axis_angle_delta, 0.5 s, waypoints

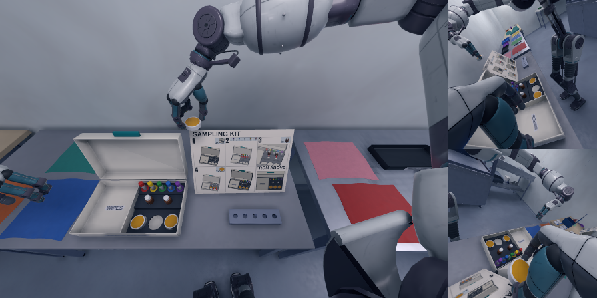R 546 -9 346, 0 -2 -100, -33 94 -2, 31, tips 22 22 153, 22 92 155, 9 55 79. L 434 501 255, 0 0 -100, 6 100 0, 58, tips 21 -19 154, 30 -97 155, 6 -97 155. Base. Head -14 50. Camera 131 -19 672, 62 -15 -77, -24 -97 0

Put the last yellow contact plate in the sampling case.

right position: -6.6 5.7 -1.3; rotation: 0.10 0.17 0.98 0.6; gripper: 1.6; thumb: 0.2 1.2 -0.1; index: 0.2 -1.2 -0.2; middle: 0.0 0.1 0.0
left position: 0.0 0.0 0.0; gripper: 5.8; thumb: 0.0 0.0 0.0; middle: 0.0 0.0 0.0
base: 0.0 0.0 0.0
head: -0.1 0.0
